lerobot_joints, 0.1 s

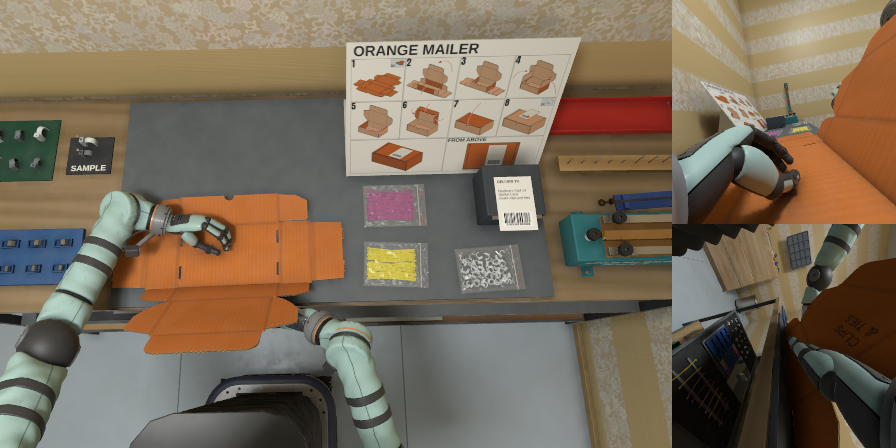R joints -4 15 -13 121 72 -66 -59, 384 -98 808, 54 23 -81, 13 93 35, 22, tips 46 87 63, 23 120 81, 11 124 91. L joints 52 17 -29 39 145 -99 -33, 494 32 825, -51 -57 -65, -33 82 -46, 10, tips 15 -32 102, 18 -55 105, 4 -56 105. Torso joints 247. Base. Camera 256 -208 1808, 28 0 -96, -2 -100 0
{"right_j1.pos": -4.1, "right_j2.pos": 14.8, "right_j3.pos": -12.6, "right_j4.pos": 120.9, "right_j5.pos": 71.9, "right_j6.pos": -65.5, "right_j7.pos": -59.1, "right_grip.pos": 28, "right_thumb_x.pos": 46.5, "right_thumb_y.pos": 87.3, "right_thumb_z.pos": 62.6, "right_index_x.pos": 22.5, "right_index_y.pos": 120.2, "right_index_z.pos": 81.1, "right_middle_x.pos": 11.3, "right_middle_y.pos": 124.1, "right_middle_z.pos": 91.0, "left_j1.pos": 52.4, "left_j2.pos": 17.2, "left_j3.pos": -29.0, "left_j4.pos": 39.0, "left_j5.pos": 145.0, "left_j6.pos": -99.3, "left_j7.pos": -33.0, "left_grip.pos": 13, "left_thumb_x.pos": 15.5, "left_thumb_y.pos": -32.4, "left_thumb_z.pos": 102.3, "left_index_x.pos": 17.7, "left_index_y.pos": -54.9, "left_index_z.pos": 104.8, "left_middle_x.pos": 3.6, "left_middle_y.pos": -55.7, "left_middle_z.pos": 105.3, "t1.pos": 247.4, "forward.pos": 0.0, "left.pos": 0.0, "turn_left.pos": 0.0}

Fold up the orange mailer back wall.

{"right_j1.pos": 1.8, "right_j2.pos": 16.0, "right_j3.pos": -13.6, "right_j4.pos": 121.0, "right_j5.pos": 67.3, "right_j6.pos": -70.7, "right_j7.pos": -53.7, "right_grip.pos": 31, "right_thumb_x.pos": 46.6, "right_thumb_y.pos": 87.6, "right_thumb_z.pos": 62.8, "right_index_x.pos": 22.6, "right_index_y.pos": 120.2, "right_index_z.pos": 81.1, "right_middle_x.pos": 0.3, "right_middle_y.pos": 131.1, "right_middle_z.pos": 82.0, "left_j1.pos": 52.4, "left_j2.pos": 16.9, "left_j3.pos": -29.0, "left_j4.pos": 38.1, "left_j5.pos": 144.6, "left_j6.pos": -99.4, "left_j7.pos": -33.8, "left_grip.pos": 43, "left_thumb_x.pos": 4.5, "left_thumb_y.pos": -7.4, "left_thumb_z.pos": 105.3, "left_index_x.pos": 17.7, "left_index_y.pos": -55.1, "left_index_z.pos": 104.8, "left_middle_x.pos": 3.6, "left_middle_y.pos": -55.5, "left_middle_z.pos": 104.7, "t1.pos": 247.2, "forward.pos": 0.0, "left.pos": 0.1, "turn_left.pos": 0.0}
